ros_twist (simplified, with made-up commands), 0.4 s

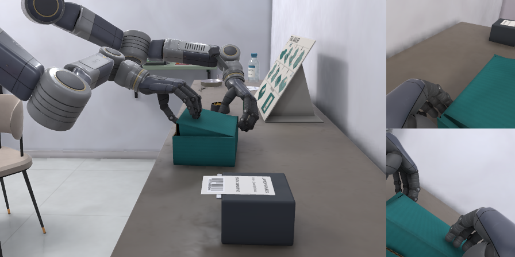R 490 99 95, 44 -1 -90, 90 -1 44, 38, tips 16 22 124, 21 75 126, 4 75 125, -13 76 122, -27 78 109. L 593 218 56, -32 -49 -81, -84 54 0, 60, tips 15 -10 124, 21 -84 125, 4 -85 125, -13 -85 122, -28 -87 110. Base. Camera 691 -909 342, -17 95 -26, 98 18 -1

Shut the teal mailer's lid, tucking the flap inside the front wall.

right_twist: {linear: {x: -0.014, y: 0.000, z: -0.012}, angular: {x: 0.01, y: 0.49, z: 0.01}}
right_gripper: {position: 0.052}
right_thumb: {thumb_x: 0.000, thumb_y: -0.008, thumb_z: 0.002}
right_index: {index_x: 0.000, index_y: 0.003, index_z: 0.000}
right_middle: {middle_x: 0.000, middle_y: 0.011, middle_z: 0.000}
right_ring: {ring_x: 0.000, ring_y: 0.002, ring_z: 0.000}
right_little: {little_x: 0.000, little_y: 0.003, little_z: 0.000}
left_twist: {linear: {x: 0.000, y: 0.000, z: 0.000}, angular: {x: 0.00, y: 0.00, z: 0.00}}
left_gripper: {position: 0.059}
left_thumb: {thumb_x: 0.000, thumb_y: 0.000, thumb_z: 0.000}
left_index: {index_x: 0.001, index_y: 0.003, index_z: 0.000}
left_middle: {middle_x: 0.000, middle_y: 0.000, middle_z: 0.000}
left_ring: {ring_x: 0.000, ring_y: 0.000, ring_z: 0.000}
left_little: {little_x: 0.000, little_y: 0.000, little_z: 0.000}
cmd_vel: {linear: {x: 0.000, y: 0.000}, angular: {z: 0.000}}
